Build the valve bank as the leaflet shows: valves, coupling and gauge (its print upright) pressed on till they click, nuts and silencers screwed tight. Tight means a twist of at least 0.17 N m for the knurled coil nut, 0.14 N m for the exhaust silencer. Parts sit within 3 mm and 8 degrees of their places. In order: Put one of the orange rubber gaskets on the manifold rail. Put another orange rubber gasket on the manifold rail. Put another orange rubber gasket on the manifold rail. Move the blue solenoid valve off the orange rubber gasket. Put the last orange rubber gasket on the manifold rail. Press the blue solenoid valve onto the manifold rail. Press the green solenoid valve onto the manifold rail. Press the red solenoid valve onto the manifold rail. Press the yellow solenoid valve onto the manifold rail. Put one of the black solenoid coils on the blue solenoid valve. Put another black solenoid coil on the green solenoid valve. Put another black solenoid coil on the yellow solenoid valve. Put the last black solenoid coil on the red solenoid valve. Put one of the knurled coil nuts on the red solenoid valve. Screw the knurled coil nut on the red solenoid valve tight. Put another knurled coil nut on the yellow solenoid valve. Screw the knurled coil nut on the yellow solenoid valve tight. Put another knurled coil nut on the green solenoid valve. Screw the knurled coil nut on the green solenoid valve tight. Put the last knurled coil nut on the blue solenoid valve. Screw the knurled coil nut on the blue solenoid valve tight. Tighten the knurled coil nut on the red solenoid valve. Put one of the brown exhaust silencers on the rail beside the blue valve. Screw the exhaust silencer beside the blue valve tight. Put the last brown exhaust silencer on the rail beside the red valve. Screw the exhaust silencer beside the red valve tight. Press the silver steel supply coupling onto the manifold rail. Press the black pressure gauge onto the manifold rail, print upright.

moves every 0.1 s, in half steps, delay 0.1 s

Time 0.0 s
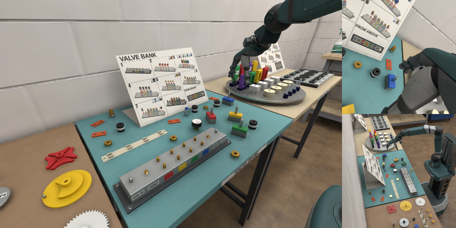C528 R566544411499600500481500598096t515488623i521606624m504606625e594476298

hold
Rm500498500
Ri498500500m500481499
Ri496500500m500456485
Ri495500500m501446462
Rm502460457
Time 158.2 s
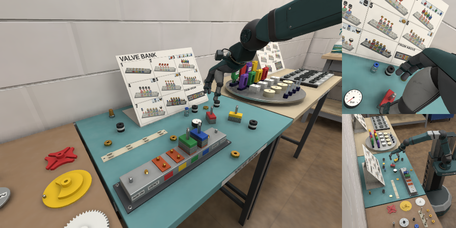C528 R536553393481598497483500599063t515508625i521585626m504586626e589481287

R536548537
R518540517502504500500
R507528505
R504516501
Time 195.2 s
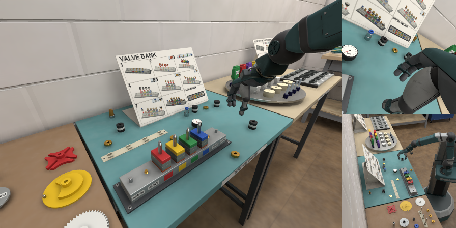C528 R557561377497600500488499599048t515515625i524577626m507579625e579477268

R561530520502510498500t500499500i500499500m500499500
R561530520502510498500t501506499i500495499m500497499
R557530519500508498500t500501500i500499500m500499500
R551530518500508498500t500507499i500497499m500496499
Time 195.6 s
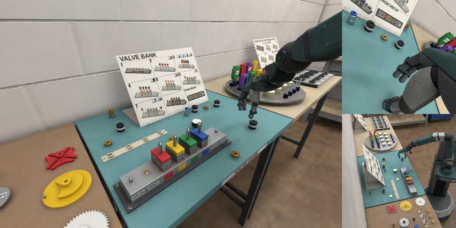C528 R569567381498600500495500600041t515518624i524574625m506575625e580478273

R537526513502506498500t500499500i500502500m500500501
R528520508
R517514505
R511512504
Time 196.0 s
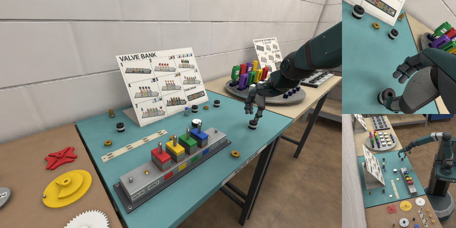C528 R575571383500600501499499600040t515519624i524575625m507575626e581479275

R504510501500500500500
R502506500
hold
hold
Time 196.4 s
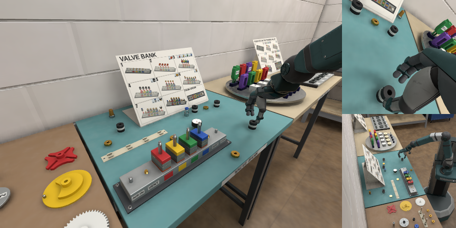C528 R576574384500600501499499600042t515518624i524575625m507575626e581479277

hold
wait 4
R502516500
R504530499
R504534499500500500500
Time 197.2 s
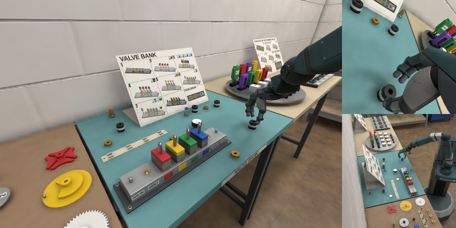C528 R577576384500600501499499600042t515518624i524576625m507575626e581479278

R502528500
hold
hold
R500500500
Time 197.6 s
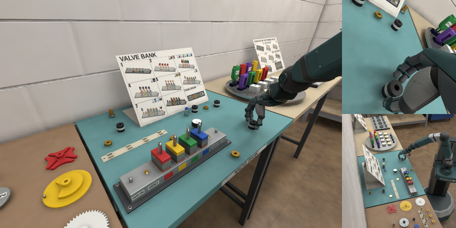C528 R577580384500600501499499600042t515518624i524576625m507575626e581480280

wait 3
Rt500505500i500495500m500494499
hold
Ri500495500m500494500
Rt500504500i500495500m500495500
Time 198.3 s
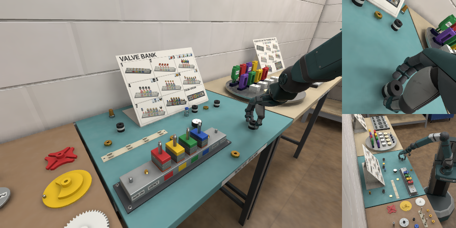C528 R577580384500600501499499600033t515522624i524571625m507570625e581480280

Ri500496500m500495500
Rt500504500i500495500m500495500
Rt500504500i500495500m500495500
Rt500499500i500495500m500499500
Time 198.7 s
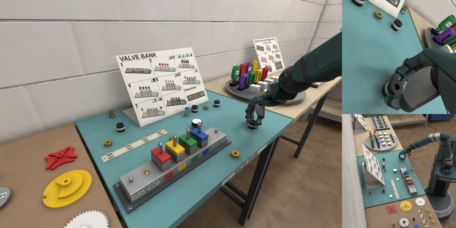C528 R577580384500600501499499600025t515525624i524566625m507564626e581480280

Ri500498500m500501500
Rt500506499m500497499
Rt501512498i499498499m500495498
Rt500509498i499499499m500496498
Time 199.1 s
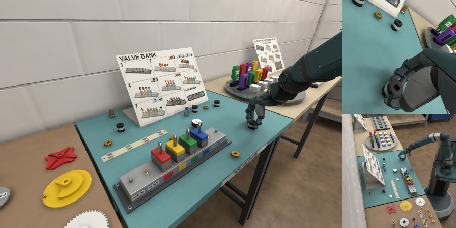C528 R577580384500600501499499600024t515524624i524564626m507564626e581480280

Rt500508498i499497499
Rt500508498m499495498
hold
R500498500i500496499
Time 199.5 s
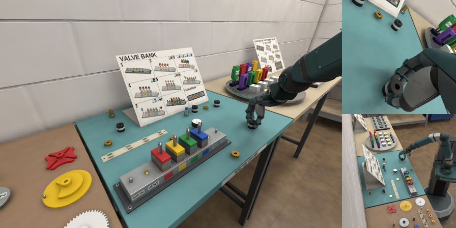C528 R577580384500600501499499600022t515527624i524564625m506564625e581480280

R500496500
R500492500t500509498
R498478498
R491456496i499496499
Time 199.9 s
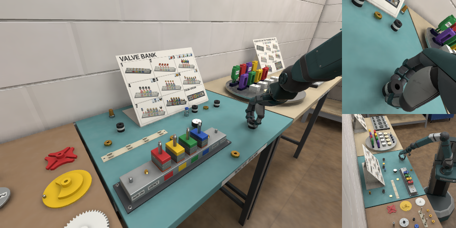C528 R577580384500600501499499600022t515527624i524564625m506563625e581480280

R473438489500494500500
R447432480500488500500
R423436473498482500500t501511497i499495498m500494498
R410444468498480500500
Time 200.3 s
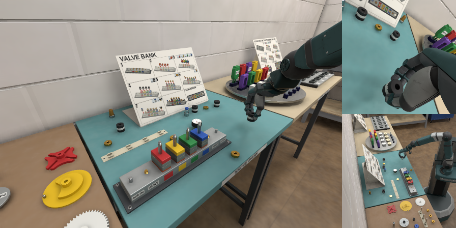C528 R572569382500600501495499600022t515527624i524564625m506563625e580478273

R401452465500478500500
R398460462500476500500
R397464456498476500500
R398466450498476500500
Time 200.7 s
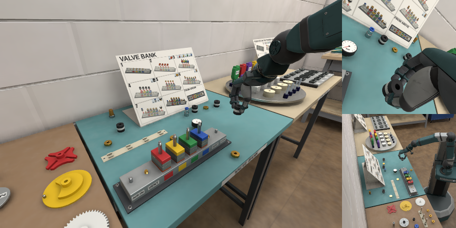C528 R551558374501600501478499597022t516527624i523564625m506563625e578476264

R400466441500476500500
R407466434500476500500
R410466431500476500500
R412468430498476500500
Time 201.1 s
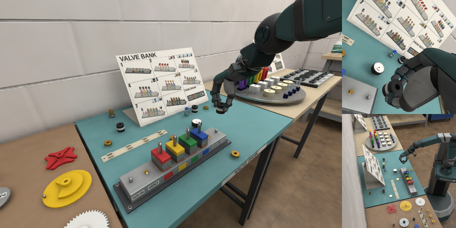C528 R534551364500600501463499593022t516527624i523564625m506563625e579476258

R422474439498478500500
R439484453500484500500
R461494469500490502500
R476500483500494500500
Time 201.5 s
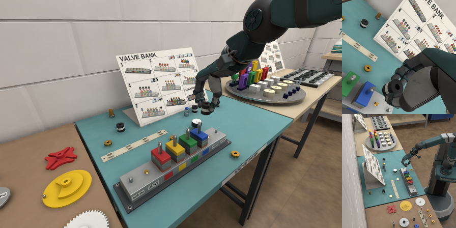C528 R520546352501600501450499586022t516527624i523564625m506563625e581475253

R488502490
R493502495498500500500
Rt499511498
hold
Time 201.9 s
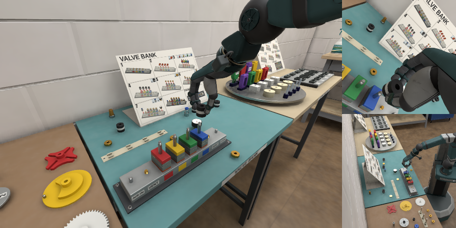C528 R517546350500600500448500585022t516527624i523564625m506563625e581475253

hold
R498504502
R496510503
R496520503
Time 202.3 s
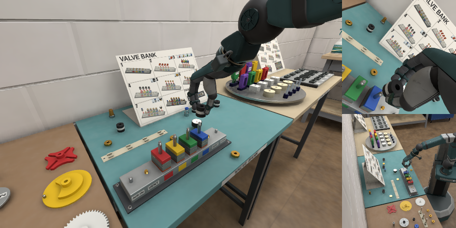C528 R517547350500600500448500585022t514527624i523564625m506563625e580475254

R500526502
R502526502
R502524500
R500522500
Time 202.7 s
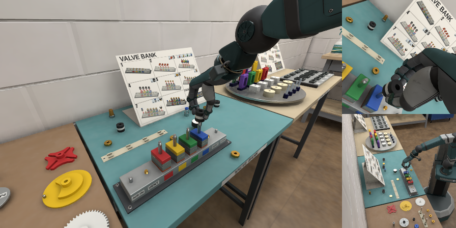C528 R517552350500600500448500585022t514527624i523564625m506563625e579475255

R500524500
R500526500
R500530498
R500536498t502511497i500496499
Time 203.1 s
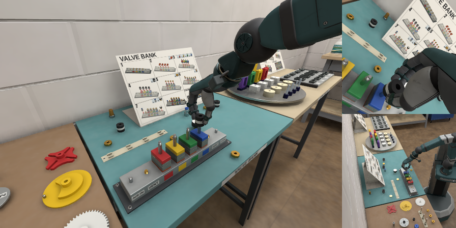C528 R517555351500600501448499585021t514527624i523564624m506563625e579475256

R500536498
R500524500
R500512500
R500506500
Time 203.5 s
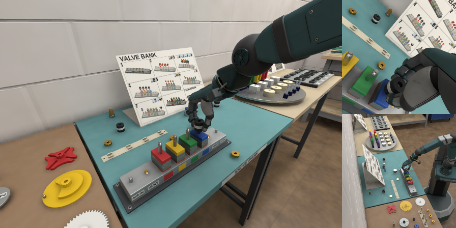C528 R517561350500600500448500585021t514527624i524564625m506562625e578476258

hold
hold
R498506500
R498510500
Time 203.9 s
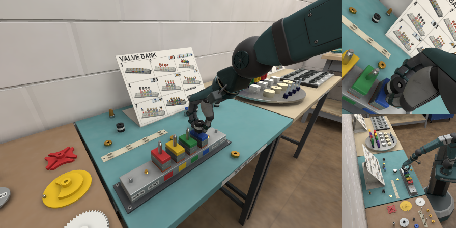C528 R517562350500600500448500585021t514527624i524564625m506562625e578476258

R498512500
R500512500
hold
Rt503512497i499495499m500497499
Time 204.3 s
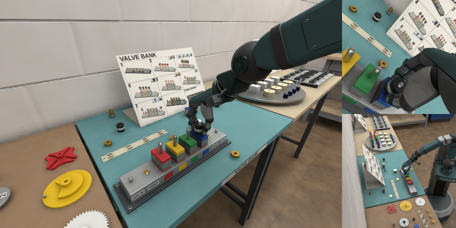C528 R517564351500600500448500585021t514527624i524563624m506561624e577476259

hold
hold
hold
Rt501506499i499498500m500498500
Rt499500500i501500500m500499500
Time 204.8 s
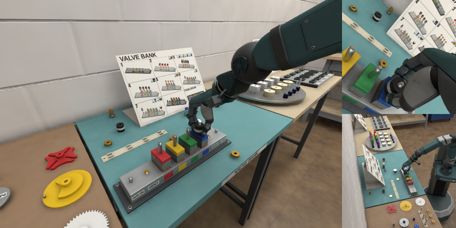C528 R517564351500600500448500585021t515527624i524563625m506562624e577476259

Rt500498500i500502500m500502500
Rt500496500i500504500m500504500
Rt501491500i500510500m500513500
Rt501493500m500512500
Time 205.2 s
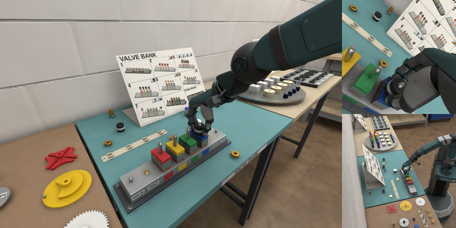C528 R517564350500600500448500585032t515522624i524569625m506567625e577476259

Rt500496500
hold
hold
Rt500501500i500501501
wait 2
R500488500m500500501
